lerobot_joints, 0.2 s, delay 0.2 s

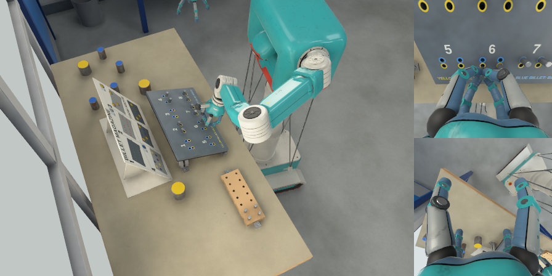R joints 58 101 -57 130 100 -81 -45, 322 -399 215, 0 0 -100, 0 100 0, 126, tips 0 -73 123, 72 0 123, 0 72 123, -72 0 123. L joints 82 50 -96 126 -124 75 65, 399 173 95, 34 5 -94, 77 -59 25, 6, tips 0 8 123, 9 0 123, 0 -12 123, -10 0 123. Torso joints 512. Base. Camera 625 998 1303, -14 -52 -84, -97 26 0
{"right_j1.pos": 58.1, "right_j2.pos": 100.7, "right_j3.pos": -57.0, "right_j4.pos": 129.8, "right_j5.pos": 99.9, "right_j6.pos": -80.6, "right_j7.pos": -45.3, "right_grip.pos": 100, "right_thumb_x.pos": 0.0, "right_thumb_y.pos": -72.6, "right_thumb_z.pos": 123.2, "right_index_x.pos": 72.4, "right_index_y.pos": 0.0, "right_index_z.pos": 123.3, "right_middle_x.pos": 0.0, "right_middle_y.pos": 72.4, "right_middle_z.pos": 123.3, "right_ring_x.pos": -72.4, "right_ring_y.pos": 0.0, "right_ring_z.pos": 123.3, "left_j1.pos": 81.7, "left_j2.pos": 50.2, "left_j3.pos": -95.6, "left_j4.pos": 126.0, "left_j5.pos": -124.0, "left_j6.pos": 74.7, "left_j7.pos": 65.4, "left_grip.pos": 5, "left_thumb_x.pos": 0.0, "left_thumb_y.pos": 7.7, "left_thumb_z.pos": 122.7, "left_index_x.pos": 9.2, "left_index_y.pos": 0.0, "left_index_z.pos": 122.9, "left_middle_x.pos": 0.0, "left_middle_y.pos": -12.2, "left_middle_z.pos": 122.7, "left_ring_x.pos": -10.1, "left_ring_y.pos": 0.0, "left_ring_z.pos": 122.6, "t1.pos": 511.8, "forward.pos": 0.0, "left.pos": 0.0, "turn_left.pos": 0.0}

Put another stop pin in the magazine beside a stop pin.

{"right_j1.pos": 58.1, "right_j2.pos": 100.6, "right_j3.pos": -57.0, "right_j4.pos": 129.8, "right_j5.pos": 99.9, "right_j6.pos": -80.6, "right_j7.pos": -45.3, "right_grip.pos": 100, "right_thumb_x.pos": 0.0, "right_thumb_y.pos": -72.5, "right_thumb_z.pos": 123.2, "right_index_x.pos": 72.3, "right_index_y.pos": 0.0, "right_index_z.pos": 123.3, "right_middle_x.pos": 0.0, "right_middle_y.pos": 72.3, "right_middle_z.pos": 123.3, "right_ring_x.pos": -72.3, "right_ring_y.pos": 0.0, "right_ring_z.pos": 123.3, "left_j1.pos": 81.3, "left_j2.pos": 49.5, "left_j3.pos": -95.9, "left_j4.pos": 124.9, "left_j5.pos": -124.5, "left_j6.pos": 74.9, "left_j7.pos": 65.5, "left_grip.pos": 0, "left_thumb_x.pos": 0.0, "left_thumb_y.pos": -3.6, "left_thumb_z.pos": 116.2, "left_index_x.pos": -6.8, "left_index_y.pos": -1.0, "left_index_z.pos": 112.9, "left_middle_x.pos": 0.0, "left_middle_y.pos": 5.6, "left_middle_z.pos": 112.7, "left_ring_x.pos": 5.9, "left_ring_y.pos": -1.0, "left_ring_z.pos": 112.6, "t1.pos": 511.8, "forward.pos": 0.0, "left.pos": 0.0, "turn_left.pos": 0.0}
